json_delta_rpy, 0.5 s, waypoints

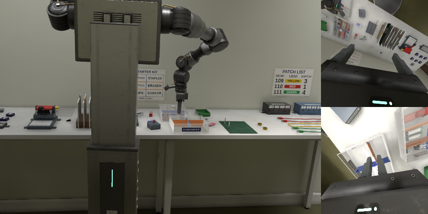R 433 -317 897, 0 1 -100, 100 -4 0, 15. L 447 5 1349, 0 0 -100, -30 96 0, 110. Base. Camera -1426 -158 1431, 96 -2 -27, -1 -100 4

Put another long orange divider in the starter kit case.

{"right": {"position": {"x": 21.5, "y": 144.5, "z": 13.1}, "rotation": {"roll": -0.5, "pitch": 0.2, "yaw": -36.0}, "grip": 0.17}, "left": {"position": {"x": -2.0, "y": 148.5, "z": -18.8}, "rotation": {"roll": 0.2, "pitch": 0.0, "yaw": 28.5}}}
